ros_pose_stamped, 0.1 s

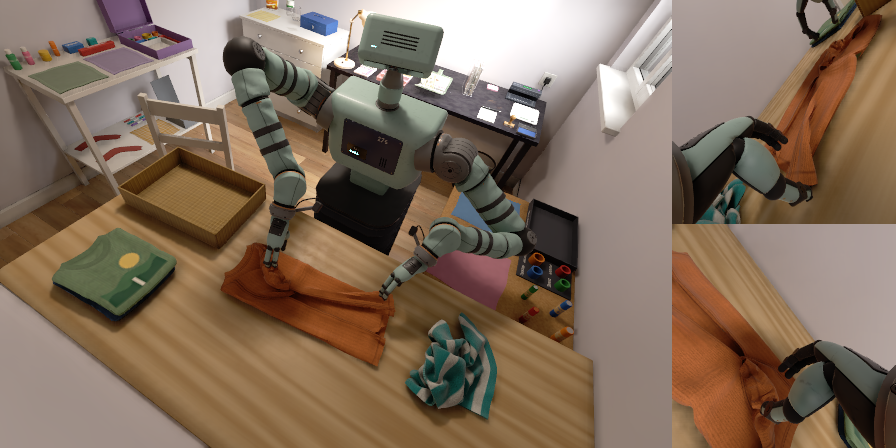R 485 -50 96, 0 0 -100, 98 18 0, 44, tips 12 11 104, 18 67 105, 3 68 105. L 379 245 55, 20 -7 -98, -92 33 -21, 60, tips 13 -3 104, 18 -76 106, 3 -76 105. Base. Camera 873 245 794, -62 -24 -75, -49 86 12
right_pose: {position: {x: 0.4850, y: -0.0503, z: 0.0964}, orientation: {x: -0.638, y: -0.770, z: -0.001, w: 0.002}}
right_gripper: {position: 0.0436}
right_thumb: {thumb_x: 0.0123, thumb_y: 0.0111, thumb_z: 0.1039}
right_index: {index_x: 0.0178, index_y: 0.0670, index_z: 0.1051}
right_middle: {middle_x: 0.0033, middle_y: 0.0677, middle_z: 0.1049}
left_pose: {position: {x: 0.3794, y: 0.2452, z: 0.0547}, orientation: {x: -0.573, y: 0.812, z: -0.087, w: 0.061}}
left_gripper: {position: 0.0602}
left_thumb: {thumb_x: 0.0126, thumb_y: -0.0029, thumb_z: 0.1044}
left_index: {index_x: 0.0181, index_y: -0.0757, index_z: 0.1056}
left_middle: {middle_x: 0.0033, middle_y: -0.0757, middle_z: 0.1051}
base: {forward: 0.0000, left: 0.0000, turn_left: 0.000}

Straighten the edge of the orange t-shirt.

right_pose: {position: {x: 0.4851, y: -0.0503, z: 0.0964}, orientation: {x: -0.640, y: -0.769, z: -0.001, w: 0.001}}
right_gripper: {position: 0.0440}
right_thumb: {thumb_x: 0.0124, thumb_y: 0.0109, thumb_z: 0.1039}
right_index: {index_x: 0.0178, index_y: 0.0672, index_z: 0.1051}
right_middle: {middle_x: 0.0034, middle_y: 0.0679, middle_z: 0.1049}
left_pose: {position: {x: 0.3788, y: 0.2466, z: 0.0539}, orientation: {x: -0.574, y: 0.812, z: -0.085, w: 0.062}}
left_gripper: {position: 0.0609}
left_thumb: {thumb_x: 0.0126, thumb_y: -0.0026, thumb_z: 0.1044}
left_index: {index_x: 0.0181, index_y: -0.0761, index_z: 0.1056}
left_middle: {middle_x: 0.0033, middle_y: -0.0761, middle_z: 0.1051}
base: {forward: -0.0001, left: 0.0000, turn_left: 0.000}
